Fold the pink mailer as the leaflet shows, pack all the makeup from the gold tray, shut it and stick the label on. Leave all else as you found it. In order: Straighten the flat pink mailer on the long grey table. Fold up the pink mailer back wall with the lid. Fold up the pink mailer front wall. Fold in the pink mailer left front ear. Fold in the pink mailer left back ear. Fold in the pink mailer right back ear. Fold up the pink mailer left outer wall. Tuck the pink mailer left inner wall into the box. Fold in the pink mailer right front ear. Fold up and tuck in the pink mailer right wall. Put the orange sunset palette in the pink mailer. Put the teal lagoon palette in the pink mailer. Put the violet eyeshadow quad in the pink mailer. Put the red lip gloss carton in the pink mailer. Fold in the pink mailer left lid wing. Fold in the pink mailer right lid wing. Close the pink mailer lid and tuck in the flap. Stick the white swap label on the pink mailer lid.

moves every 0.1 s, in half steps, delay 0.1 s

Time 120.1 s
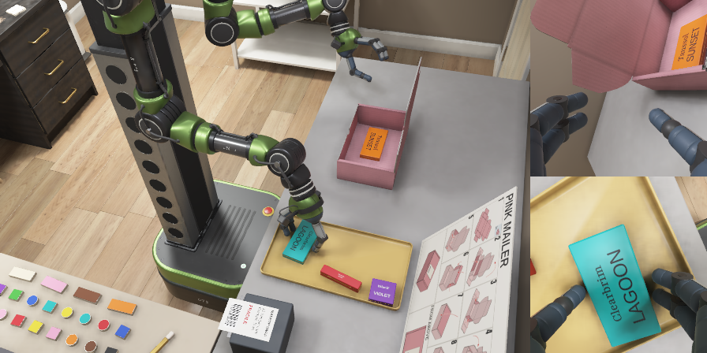C548 R500771433489599488428500570068t500457646i512542647m488542647e416712490 L561738559563531428453588497063t500541645i512460646m488460646e449711590

Rt500505500i500495500m500495500
Rt500505500i500495500m500495500
Rt500500499i500495500m500499500
Rt500499500i500495500
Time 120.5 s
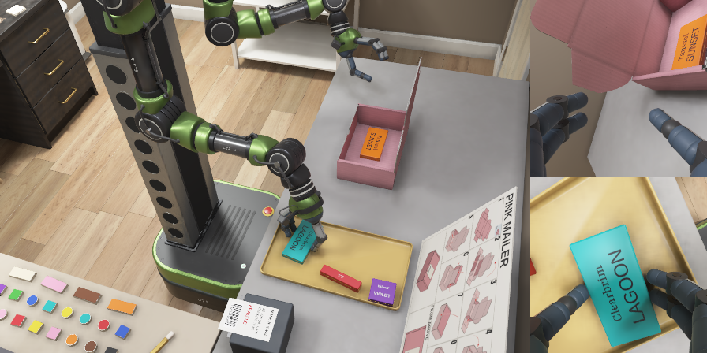C548 R500771433489599488428500570059t500461646i512536647m488539647e416712490 L561738559563531428453588497063t500541645i512460646m488460646e449711590

Ri500495500
Ri500495500
Ri500495500
Rt500503500i500499500m500498500
Rt500508499i500496499m500495499
Rt500513498i500493498m500492499
